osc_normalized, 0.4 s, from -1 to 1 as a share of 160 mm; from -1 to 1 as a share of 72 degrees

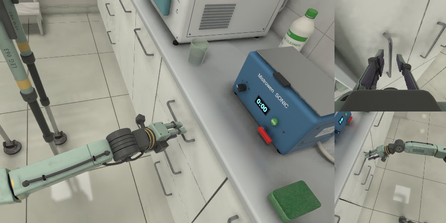R 470 613 752, -31 82 -48, 1 -50 -87, 33. Camera 859 340 1380, -58 33 -75, 34 93 14

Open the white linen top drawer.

[-0.047, 0.129, -0.077, 0.000, 0.000, 0.000, 0.51]
